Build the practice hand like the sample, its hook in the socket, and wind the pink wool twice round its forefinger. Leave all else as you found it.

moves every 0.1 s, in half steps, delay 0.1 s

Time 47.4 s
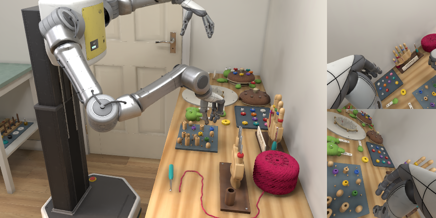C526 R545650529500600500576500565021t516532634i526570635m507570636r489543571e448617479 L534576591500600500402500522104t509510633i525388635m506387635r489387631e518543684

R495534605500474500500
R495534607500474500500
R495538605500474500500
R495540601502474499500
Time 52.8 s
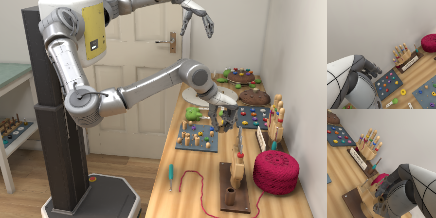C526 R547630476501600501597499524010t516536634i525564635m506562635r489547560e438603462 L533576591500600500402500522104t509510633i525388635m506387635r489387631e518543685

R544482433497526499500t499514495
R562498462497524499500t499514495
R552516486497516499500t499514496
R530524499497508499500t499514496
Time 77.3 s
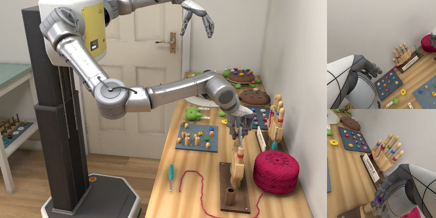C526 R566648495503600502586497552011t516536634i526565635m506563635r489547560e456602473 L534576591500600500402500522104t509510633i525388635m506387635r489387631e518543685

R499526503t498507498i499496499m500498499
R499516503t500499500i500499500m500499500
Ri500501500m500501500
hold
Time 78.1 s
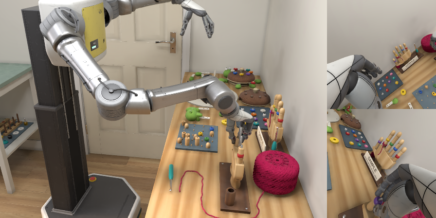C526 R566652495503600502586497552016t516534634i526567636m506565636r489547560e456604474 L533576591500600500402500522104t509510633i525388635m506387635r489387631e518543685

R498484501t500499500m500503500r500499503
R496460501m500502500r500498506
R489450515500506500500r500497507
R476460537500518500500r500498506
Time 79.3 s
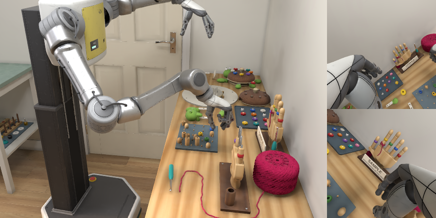C526 R551652520502600501600498509021t515532634i526570636m506569636r489543571e446620480 L534576591500600500402500522104t509510633i525388635m506387635r489387631e518543685

R458530573499536503500
R458530573499536503500e498546565
R458530573499536503500e499542567
R455536572499536503500
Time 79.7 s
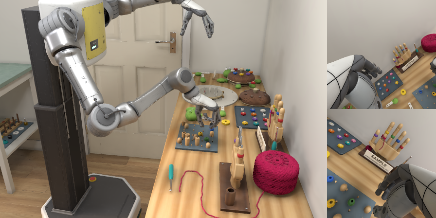C526 R542658535501600501598499482021t515532634i526570636m506569636r489543571e444632493 L534576591500600500402500522104t509510633i525388635m506387635r489387631e518543684

R462540561499530503500
R474544543500522500500
R486536523500512500500
R492520507
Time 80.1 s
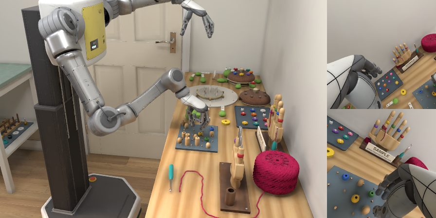C526 R534666547501600500592499461021t515532634i526570636m506569636r489543571e441640506 L534576591500600500402500522104t509510633i525388635m506387635r489387631e518543684

hold
hold
hold
hold
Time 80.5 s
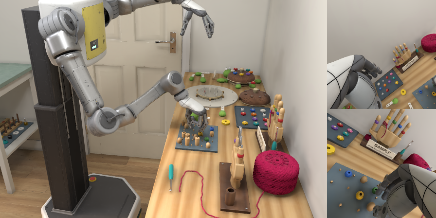C526 R534669548501600500591500459021t515532634i526570636m506569636r489543571e440641508 L534576591500600500402500522104t509510633i525388635m506387635r489387631e518543685

hold
R499498498
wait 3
R497518499
R497536499
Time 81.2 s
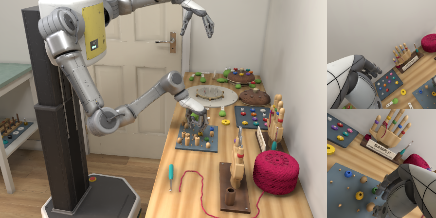C526 R534669548501600500591500460021t515532634i526570636m506569636r489543571e440641508 L534576591500600500402500522104t509510633i525388635m506387635r489387631e518543685

R498546501
R498540501500500500500e496502501
R498526501
R499510498i500497500m500498500
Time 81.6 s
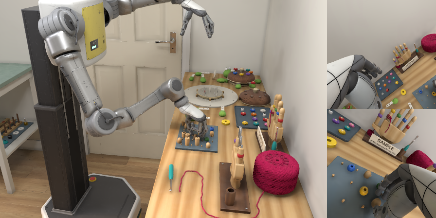C526 R534677548500600500591500460021t515532634i526570636m506569636r489543571e438642508 L534576591500600500402500522104t509510633i525388635m506387635r489387631e518543685

R497504499t501504501i500494500m500494500
Ri500494500
R498500501t501504500i500493499m500494499
Rt500501500i500497500m500494500
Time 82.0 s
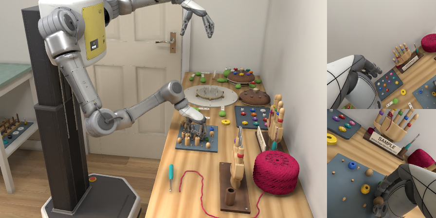C526 R534679548500600500591500460014t516534635i526565636m506565636r489543571e438642508 L534576591500600500402500522104t509510633i525388635m506387635r489387631e518543685

Rt501506498i499497499m500498499
Rt501513496i498495498m500497498r500500498
R498496501t502516495i498494498m500496497r500500497
R498488501t501514496r500500497
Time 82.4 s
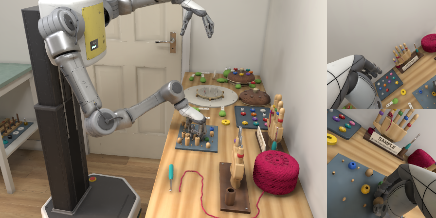C526 R534679548500600500591500460012t516535634i526563636m506563636r489543571e438642508 L534576591500600500402500522104t509510633i525388635m506387635r489387631e518543685

R497472499t501513496m500494497r500500497
R499448496t501513496i499492497r500500497
R503428490500496500500t501513496r500500497
R516424470500484500500t501514496i499492497r500500497
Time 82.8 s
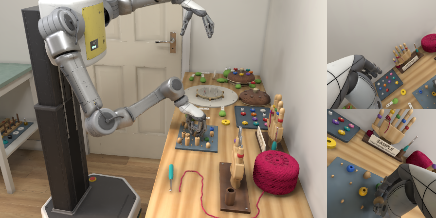C526 R534674548501600500592500460011t516536634i526563636m507563635r489543566e439642508 L534576591500600500402500522104t509510633i525388635m506387635r489387631e518543685

R529434448500474500500t501516495i498492497m500493497r500501497e527458438
R536446434500468500500t501517495i498491497r500501497
R538458429500464500500t501518495m499492497
R538466429499462498500t501517495r500501498
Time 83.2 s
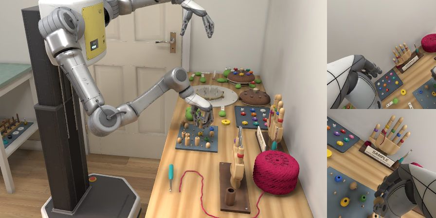C526 R539660539500600500597500475011t516536634i526563636m507563635r489544562e444634497 L534576591500600500402500522104t509510633i525388635m506387635r489387631e518543685

R540466428501464497500t501517494m499492496
R539466431501464497500t501517494r499502499
R539464431501464497500t501517494
R540464428501464497500t501517494i498490496
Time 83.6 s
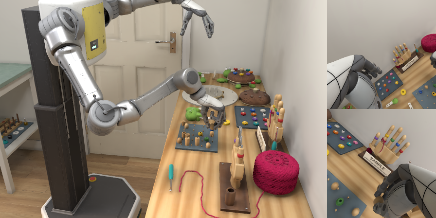C526 R548654524501600500600499502010t516537634i526563636m506563635r489546560e446623483 L534576591500600500402500522104t509510633i525388635m506387635r489387631e518543685

R540466428502464499500t501517495
R538466429502464499500t501517495
R539464431499464498500t501517495
R538466433499466498500t501517494i498491497m500493497
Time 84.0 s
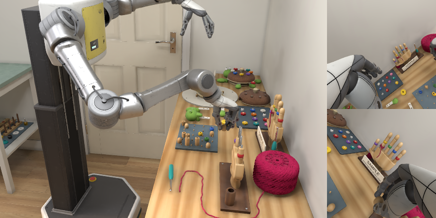C526 R557647509501600501596499529010t516536634i526563635m506563635r488547560e450610474 L534576591500600500402500522104t509510633i525388635m506387635r489387631e518543685

R535470437501468497500t501517494
R525490454501476497500t501517494
R515510473499486498500t501517494
R504514490t501517495
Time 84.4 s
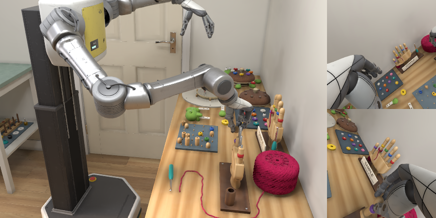C526 R565642496502600502587497549010t516537634i526563635m506563635r488547560e456599471 L534576591500600500402500522104t509510633i525388635m506387635r489387631e518543685

R499502498499498498500t501517495
Rt501517495
Rt501517494
Rt501517494
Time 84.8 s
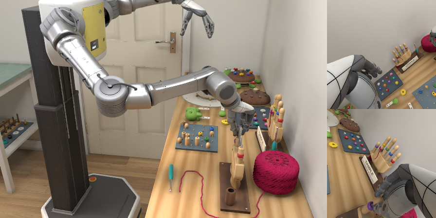C526 R566644494503600502586497552010t516536635i526563636m506563635r488547560e456599471 L534576591500600500402500522104t509510633i525388635m506387635r489387631e518543685

Rt500517494
R499500503t500517494
Rt500517495
R497498503t500517495
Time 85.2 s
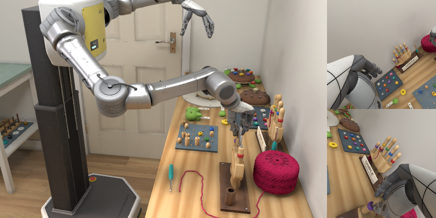C526 R566644494503600502586497552010t516537634i526563636m506563635r488547560e457599472 L534576591500600500402500522104t509510633i525388635m506387635r489387631e518543685

Rt500517494
Rt500517494
Rt500517494
Rt500517494i498490497
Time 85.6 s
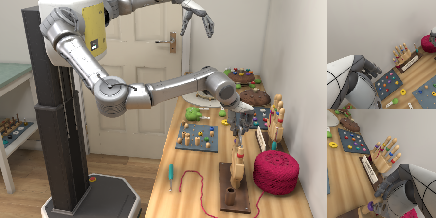C526 R566644495503600502586497552010t516537634i526563636m506563635r488547560e456599472 L534576591500600500402500522104t509510633i525388635m506387635r489387631e518543685

R498502501t500517494
R498504501t500517494
R496506501t500517494
R497506503t500517494i497490496
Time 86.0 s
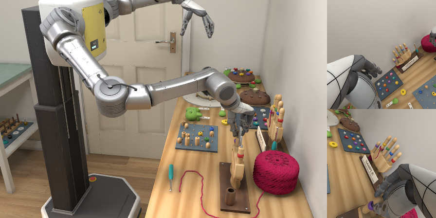C526 R566645494503600502586497552010t516537634i527563636m506563635r488547560e457599472 L534576591500600500402500522104t509510633i525388635m506387635r489387631e518543685

R497506503t500517494
Rt500517494
R498500501t500517494
R498500501t500517494
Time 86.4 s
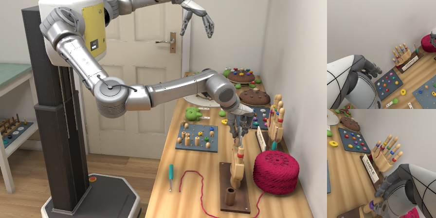C526 R566646495503600502586497552010t516536634i526563636m506563635r488547560e456600472 L534576591500600500402500522104t509510633i525388635m506387635r489387631e518543685

Rt500517494
Rt500517494
Rt500517494
Rt500517495
R498502501t501524491i497486495m500490495
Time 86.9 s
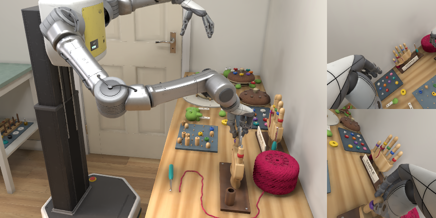C526 R566646495503600502586497552010t516536634i526563635m506563635r488547560e456600472 L534576591500600500402500522104t509510633i525388635m506387635r489387631e518543685

R498508501t501527489i497485494m500488494
R498514501t501527489
R496518501t501527489
R496522501t501527489
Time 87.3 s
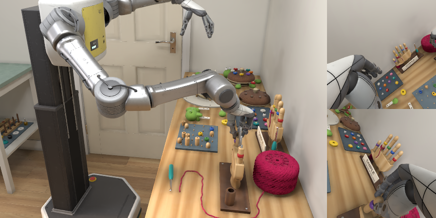C526 R566647495503600502586496552009t516537634i526563635m507562635r488547560e456601472 L533576591500600500402500522104t509510633i525388635m506387635r489387631e518543685

R498526501t501527489
R497526499t501527489
Rt503528489
Rt503528489
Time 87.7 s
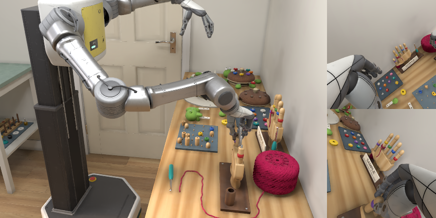C526 R566649495504600502586496552009t516537634i526562635m507562634r488547560e457601473 L533576591500600500402500522104t509510633i525388635m506387635r489387631e518543684

Rt503528489
Rt503528489
R497514499t501515496i498493498m499494498
R497506499t500499500i500499500m500499500
R496502500i500501500m500501500
hold
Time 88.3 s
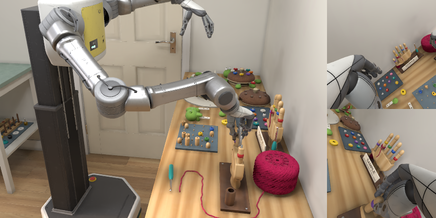C526 R566649495503600502586496552011t516536634i526563636m506562635r488547560e457601473 L533576591500600500402500522104t509510633i525388635m506387635r489387631e518543685

R496500500t500500499i500501500m500501500
Rm500501500
Rt499496500i500504500m500504500
Ri499504499m500504499
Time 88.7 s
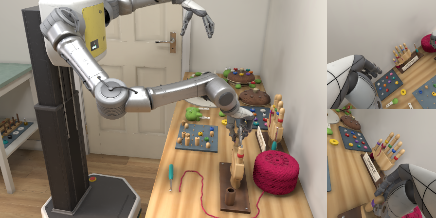C526 R566649495503600502586497552014t516535634i527565636m507564635r488547560e456602473 L534576591500600500402500522104t509510633i525388635m506387635r489387631e518543685

R499494503t500498500
R499472503m500501500r500499503
R497450508m500501501r500499506
R484456535500496500500
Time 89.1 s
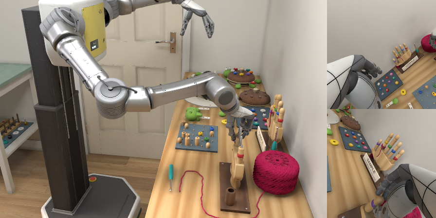C526 R566647495503600502586497552021t515532634i526569635m507568634r489546561e456601472 L534576591500600500402500522104t509510633i525388635m506387635r489387631e518543685

R470480566499492503500t500500501i500500501r501499506
R462512588499488503500r501499505
R461532595500488500500r500498504
R459544598500488500500r500499502
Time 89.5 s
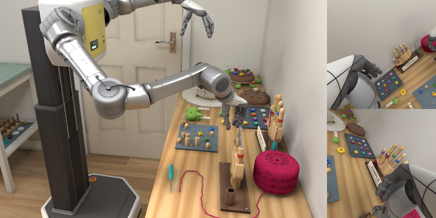C526 R561643506502600501583498556021t515532634i526570636m507569635r489545569e455602472 L533576591500600500402500522104t509510633i525388635m506387635r489387631e518543685

R459544598501488502500e498534522
R459544598499488503500
R459544598501488502500
R459544596500488500500
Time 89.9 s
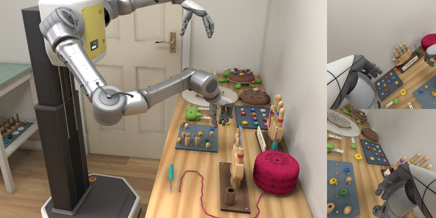C526 R552652526501600500578499563021t515532635i526569636m507569635r489544571e453610476 L534576591500600500402500522104t509510633i525388635m506387635r489387631e518543685

R459544596500488500500
R461544595501488502500
R462548588501488502500
R472550565500492500500
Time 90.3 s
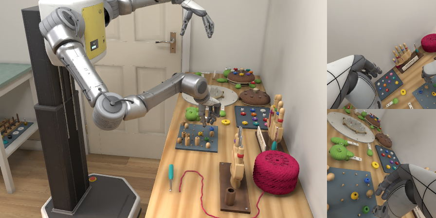C526 R544662546501600500572499569021t515532635i526569636m507569635r489544571e452618483 L534576591500600500402500522104t509510633i525388635m506387635r489387631e518543685

R481548540500496500500
R491530516500498500500
hold
R498500501
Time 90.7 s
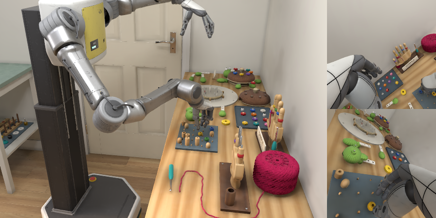C526 R540671556500600500569500572021t515532635i526569636m507569635r489544571e451624488 L534576591500600500402500522104t509510633i525388635m506387635r489387631e518543684

R498498501
R498500501
R497512499
R497528499
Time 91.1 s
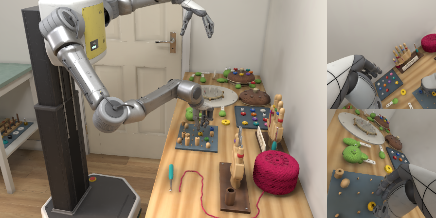C526 R540672556500600500569500572021t515532635i526569636m507569635r489544571e451624489 L534576591500600500402500522104t509510633i525388635m506387635r489387631e518543685

R497534499
R498532501
R496520501
R496508501t500503500i500497500m500499501
